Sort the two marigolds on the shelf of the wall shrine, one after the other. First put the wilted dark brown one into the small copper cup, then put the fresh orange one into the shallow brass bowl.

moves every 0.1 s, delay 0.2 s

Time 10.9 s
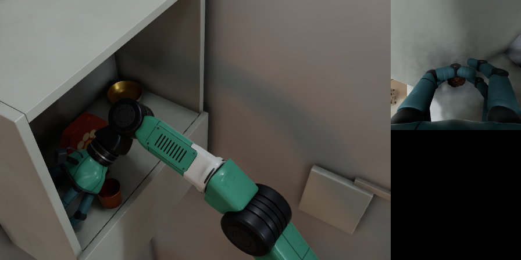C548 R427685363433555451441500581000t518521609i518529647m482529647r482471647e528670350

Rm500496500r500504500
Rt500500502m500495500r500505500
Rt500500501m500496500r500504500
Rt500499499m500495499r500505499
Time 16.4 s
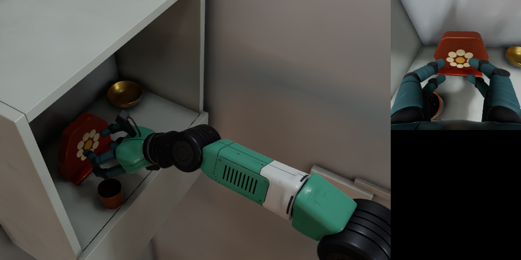C548 R451675394422547540546500589044t518472646i518532647m482530647r482470647e561644324

R499503502501502501500
hold
hold
hold
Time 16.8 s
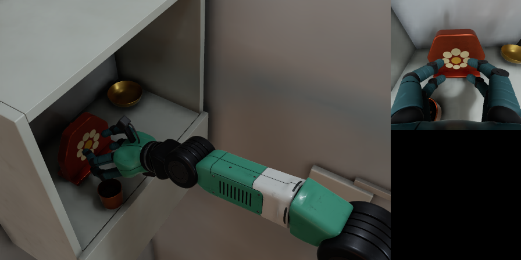C548 R450677396423543547552500585044t518470647i518530647m482530647r482470647e560644323

Rt500499500
Rt500488502i500511502m500511502r500489502
Rt500464500i500535500m500535500r500465500
Rt500444490i500558490m500557490r500443490
Rt500444480i500559480m500559480r500441480
Ri500541480m500541480r500459480
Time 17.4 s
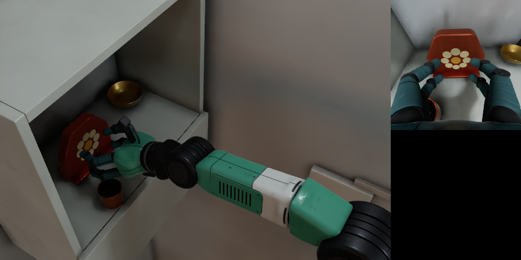C548 R450677396423543547552500585070t518456649i518542649m482542649r482458649e560644323

Rt500483488r500479487
Rt500493495
Rt500495494
Rt500499498m500503498
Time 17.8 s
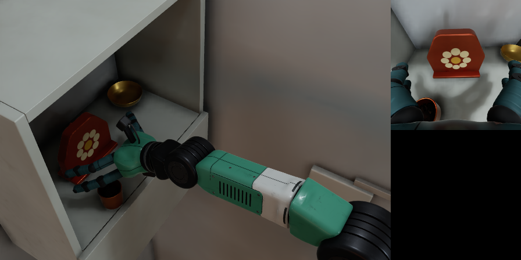C548 R450677396423543547552500585126t518405633i518600630m482599631r482400630e560644323

Rt500499498
R497499502t500509507i500489507m500489507r500511507
R488498507t500512510i500487509m500487509r500514509
R481501512t500511509i500488508m500488508
